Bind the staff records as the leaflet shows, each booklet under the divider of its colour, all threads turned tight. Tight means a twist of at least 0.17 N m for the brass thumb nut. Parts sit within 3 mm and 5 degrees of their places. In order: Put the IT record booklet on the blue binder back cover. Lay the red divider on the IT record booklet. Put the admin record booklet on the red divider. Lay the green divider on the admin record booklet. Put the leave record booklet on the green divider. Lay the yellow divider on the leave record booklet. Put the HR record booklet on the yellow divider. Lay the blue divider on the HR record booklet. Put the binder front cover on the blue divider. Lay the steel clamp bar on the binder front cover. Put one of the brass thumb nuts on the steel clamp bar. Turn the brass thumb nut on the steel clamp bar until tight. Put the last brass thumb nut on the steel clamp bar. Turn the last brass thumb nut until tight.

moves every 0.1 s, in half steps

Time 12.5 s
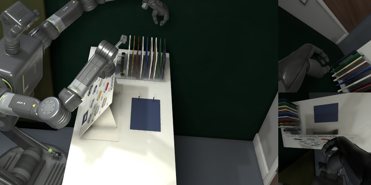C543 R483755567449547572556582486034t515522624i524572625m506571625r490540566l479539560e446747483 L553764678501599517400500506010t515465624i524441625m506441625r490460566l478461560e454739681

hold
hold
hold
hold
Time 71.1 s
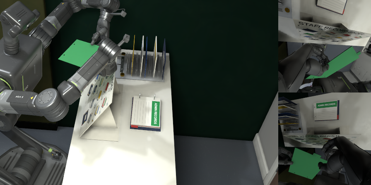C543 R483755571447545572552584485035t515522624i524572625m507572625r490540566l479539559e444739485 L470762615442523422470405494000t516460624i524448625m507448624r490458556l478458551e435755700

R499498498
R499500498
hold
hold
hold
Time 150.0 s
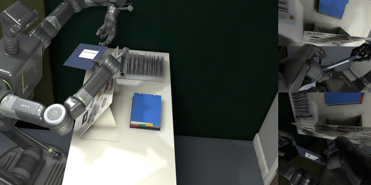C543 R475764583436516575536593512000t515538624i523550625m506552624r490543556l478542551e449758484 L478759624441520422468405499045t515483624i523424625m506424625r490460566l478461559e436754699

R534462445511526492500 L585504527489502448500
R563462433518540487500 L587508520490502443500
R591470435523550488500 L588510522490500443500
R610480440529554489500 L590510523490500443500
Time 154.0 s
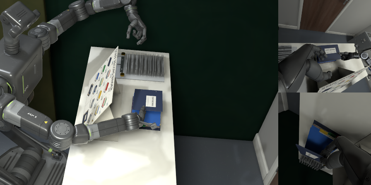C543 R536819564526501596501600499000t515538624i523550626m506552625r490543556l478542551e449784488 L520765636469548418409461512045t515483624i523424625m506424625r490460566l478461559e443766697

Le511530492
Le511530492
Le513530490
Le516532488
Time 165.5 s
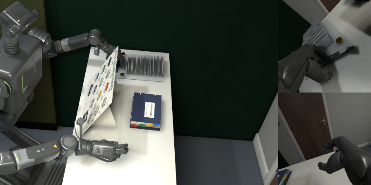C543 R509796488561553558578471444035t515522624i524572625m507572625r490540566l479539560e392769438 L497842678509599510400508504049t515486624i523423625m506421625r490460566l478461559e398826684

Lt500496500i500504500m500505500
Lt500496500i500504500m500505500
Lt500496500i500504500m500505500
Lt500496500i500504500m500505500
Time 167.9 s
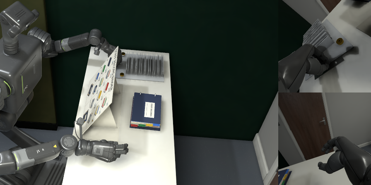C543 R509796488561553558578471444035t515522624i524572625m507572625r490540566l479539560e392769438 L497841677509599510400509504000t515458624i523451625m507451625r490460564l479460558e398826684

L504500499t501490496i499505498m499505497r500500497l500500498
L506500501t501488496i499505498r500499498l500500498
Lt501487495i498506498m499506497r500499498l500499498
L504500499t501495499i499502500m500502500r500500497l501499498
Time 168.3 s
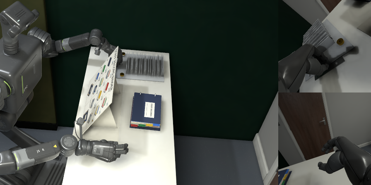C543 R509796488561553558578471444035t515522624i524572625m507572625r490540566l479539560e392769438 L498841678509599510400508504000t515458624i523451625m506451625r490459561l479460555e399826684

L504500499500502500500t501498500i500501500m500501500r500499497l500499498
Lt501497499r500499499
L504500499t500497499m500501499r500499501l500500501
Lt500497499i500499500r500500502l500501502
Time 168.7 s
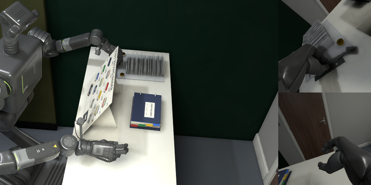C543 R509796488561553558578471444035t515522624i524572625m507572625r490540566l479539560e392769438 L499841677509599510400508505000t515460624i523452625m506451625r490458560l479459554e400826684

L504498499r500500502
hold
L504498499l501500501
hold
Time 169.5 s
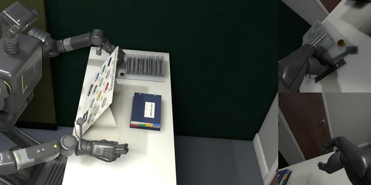C543 R509796488561553558578471444035t515522624i524572625m507572625r490540566l479539560e392769438 L500841677509599510400508505000t514461625i523452625m506451625r490459561l479460556e401826685

L504498499l500500499
Lr500500499
L503500500t501492498i500501500m500504499
Lt501491497r499500500l500500501
Ll500500501
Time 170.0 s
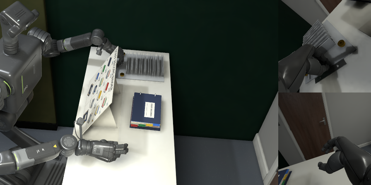C543 R509796488561553558578471444035t515522624i524572625m507572625r490540566l479539560e392769438 L500841677509599510400508505000t515461625i524452625m507453625r490459561l479460556e401825685

Li499501499r500500501
Lt500495498i499500500m499501499
Lr500500499l501500499
Lr500500499
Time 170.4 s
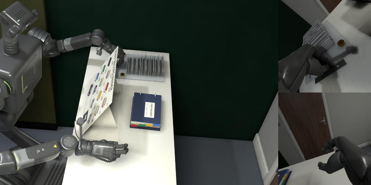C543 R509796488561553558578471444035t515522624i524572625m507572625r490540566l479539560e392769438 L500841677509599510400508505000t515461624i524451625m506452625r490459561l479460556e402826685

Lt501492498i499503499m500503499
L500500500499500498500r500500501l500500501
L496498505494500502500
L492496509488498507500m499503498
L485494516481496512500t501493498i499501499m499500498
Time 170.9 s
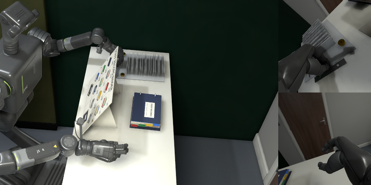C543 R509796488561553558578471444035t515522624i524572625m507572625r490540566l479539560e392769438 L499841678506600504400506504000t515459624i523452625m506451625r490459562l479460556e401825685

L479496518476496515500t501493498m500501498
L480502517483498510500t501490497i499503499m500503498
L486506508t502488496i499503498m500504498r500500499l500500499
L494510499498500501500t501492497i500502499m500503499r500500497l500499498
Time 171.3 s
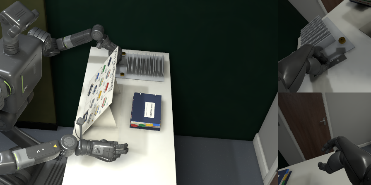C543 R509796488561553558578471444035t515522624i524572625m507572625r490540566l479539560e392769438 L496842680501600495400501502000t515458624i523451625m506451624r490459561l478460556e401825686

L499510498t501497499i500500499m499500500
L500508500r500500499l501500499
L497508500t501493497i499503499m500501499r500500501l501501500
L491508502t502483494i498508497m500506497
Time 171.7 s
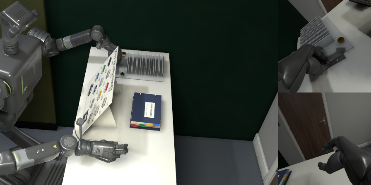C543 R509796488561553558578471444035t515522624i524572625m507572625r490540566l479539560e392769438 L496842680501600495400501502000t515458624i524450625m506451624r490459560l479460554e400825685

L486508501t502483493m500507496r500500499
L478508501t502483493i497509496r500499498l500499499
L476508501t502483493m499508496
L473508500t502482492i497510496l500499498
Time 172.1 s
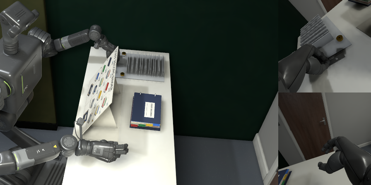C543 R509796488561553558578471444035t515522624i524572625m507572625r490540566l479539560e392769438 L493842680501600495400501502000t516456623i524450625m507451624r490458559l479459554e397826685

L474508502t501488495i498509497m499508497l500500499
L477506500t500493498i499506498m499505499
L483506500t500496499i498504499m499504500r500501501l500501502
L487498500m499504499r500501502
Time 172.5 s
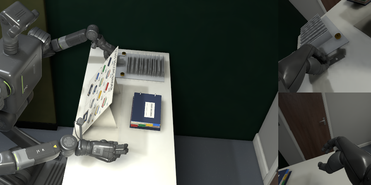C543 R509796488561553558578471444035t515522624i524572625m507572625r490540566l479539560e392769438 L489842680501600495400501502000t515458624i524450626m506452625r490458559l478460554e394826684

L493488500r500501503l501501502
L500472500t500498499i500501499m500499499l501500502
L506458501m500499500r500500503l501500502
L507458500l500500502
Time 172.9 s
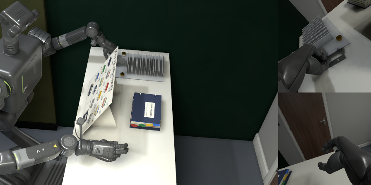C543 R509796488561553558578471444035t515522624i524572625m507572625r490540566l479539560e392769438 L488837681501600494400501502000t515458624i524450625m506450625r490459562l479460556e395825685

L506466498t500496499i499502499m500501499r500500501l500500501
L503480498r500500499l500500499
hold
L500498500r499500498
hold
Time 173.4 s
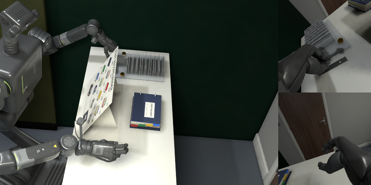C543 R509796488561553558578471444035t515522624i524572625m507572625r490540566l479539560e392769438 L489833680500600495400501502000t515457624i524449625m506450625r490459561l479460555e397823687

Lt500497499m500501500l500500499
Lt500499499i500499500m500501499
Lt500511502i501486503m499507492
Lt500526504i499468504m498512475r500500502l501500501
Lt498538502i493454499m500509460l501500502
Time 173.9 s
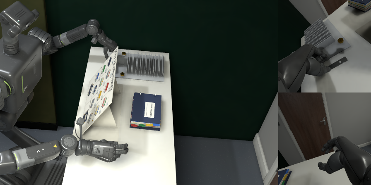C543 R509796488561553558578471444035t515522624i524572625m507572625r490540566l479539560e392769438 L489833680500600495400501502008t515469626i525434629m505458614r490459561l478460555e397823687

Lt500538499i494465497m501499461l501501504
Lt500529496i495479496r500500502
Lt501518496i496488496m501496492r500500502l500500502
Lm500498498r500500502l500500501
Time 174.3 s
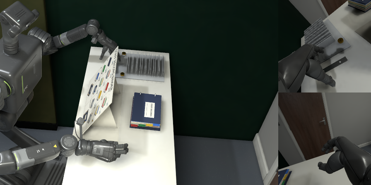C543 R509796488561553558578471444035t515522624i524572625m507572625r490540566l479539560e392769438 L489833680500600495400501502069t515510624i517396624m506457575r490459564l479461559e397823687

Lr500500502
hold
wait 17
L500500500t500495502i500511502
L500502500t500490501i500517500
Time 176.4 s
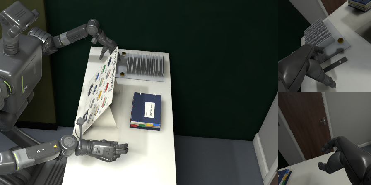C543 R509796488561553558578471444035t515522624i524572625m507572625r490540566l479539560e392769438 L489833680500600495400501502070t515512623i515397624m506456574r490459566l479461559e397823687

L500504500t500488501i500516496
L500506500502500499500t500488500i500512488
L502506499i501511484
L502504499503500500500i501510488
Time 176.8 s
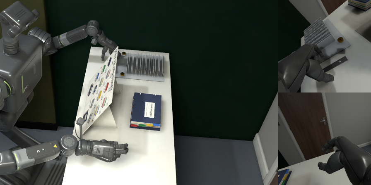C543 R509796488561553558578471444035t515522624i524572625m507572625r490540566l479539560e392769438 L489835680501600495400501502042t516496625i516422610m506456574r490459566l479461559e397823687

L500504500t499500497i501510494
L500504500t500495493i501509499
L499506498t500489485i500505500
L499504498t500489484i500503500
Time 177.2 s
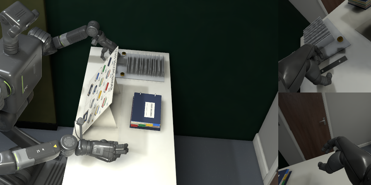C543 R509796488561553558578471444035t515522624i524572625m507572625r490540566l479539560e392769438 L489836680500600496400501502028t516487614i517431608m506456574r490459566l479461559e397824686

L500504500t501491489i500501500
L500504500503500500500t501491495
L502504499t500496500i500501500
L502504499t500497499i501506498m500500498r500500498l500500499
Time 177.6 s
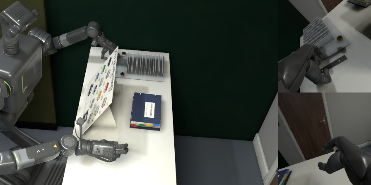C543 R509796488561553558578471444035t515522624i524572625m507572625r490540566l479539560e392769438 L489837680500600497400500502019t516478607i517432608m506456574r490459566l479461559e396824686

L500504500t500499500i500501500m501500500r500501500l501500500
L500504500t501498499i500501500
L500504500t501497500i500497501m500500501r500500501l500500501
L500504500503502500500
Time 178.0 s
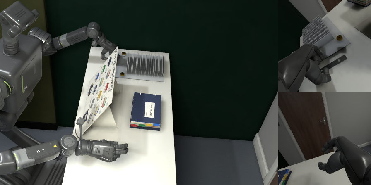C543 R509796488561553558578471444035t515522624i524572625m507572625r490540566l479539560e392769438 L489838681500600497400500502016t517475606i517433608m506456574r490460566l479461560e396824686

L500504500i500498500
L500504500
L502504499
L500506500
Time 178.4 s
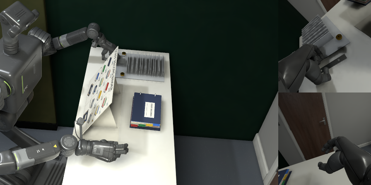C543 R509796488561553558578471444035t515522624i524572625m507572625r490540566l479539560e392769438 L489839681500600498400500503016t517474606i517431607m506456574r490460566l478461560e396824686

L500506500
L500504500502500499500
L502504499
L502504499503500500500
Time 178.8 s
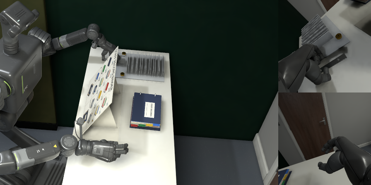C543 R509796488561553558578471444035t515522624i524572625m507572625r490540566l479539560e392769438 L490840681500600499400500503016t517474606i517431607m506456574r490460566l478461560e395825685

L500504500
L500504500
L500508500
L500514500
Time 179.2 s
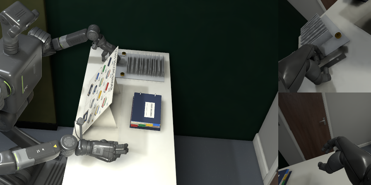C543 R509796488561553558578471444035t515522624i524572625m507572625r490540566l479539560e392769438 L490842681500600500400500503016t517474606i517431607m506456574r490460566l478461560e395825685

L500518500
L499518498
L500516497
L500512500
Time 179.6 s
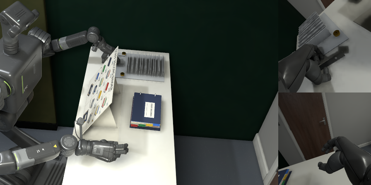C543 R509796488561553558578471444035t515522624i524572625m507572625r490540566l479539560e392769438 L490845681500600500400500503016t517474606i517431607m506456574r490460566l478461560e394826684

L500508500
L500502500
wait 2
L502500499
L502504499
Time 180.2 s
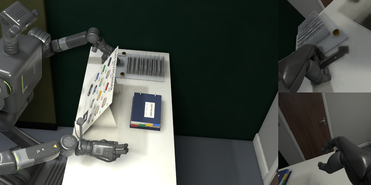C543 R509796488561553558578471444035t515522624i524572625m507572625r490540566l479539560e392769438 L490846681500600500400500503016t517474606i517431607m506456574r490460566l478461560e394826684

L502508499
L500508500
L500506500
L500506500
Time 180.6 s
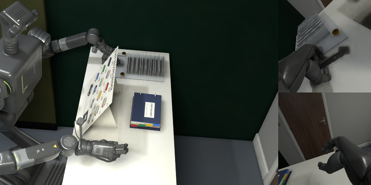C543 R509796488561553558578471444035t515522624i524572625m507572625r490540566l479539560e392769438 L490847681501600500400501503016t517474606i517432607m506456574r490460566l478461560e393826683

hold
Li499500501
hold
Lt500497500i500502501
Lt500495500i500504501
hold
